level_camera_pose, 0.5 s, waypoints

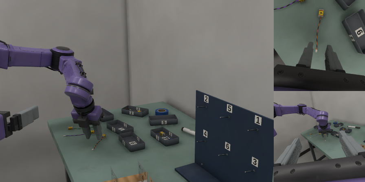R -285 229 668, 23 7 97, 97 -3 -23, 94. L -169 453 1050, 12 92 36, 96 0 -29, 32. Camera 510, -1 27 96, 100 3 0
R429557417523507597597497477094 L458613513512592536596500471032

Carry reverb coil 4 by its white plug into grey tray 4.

L456615512509593536597500476032
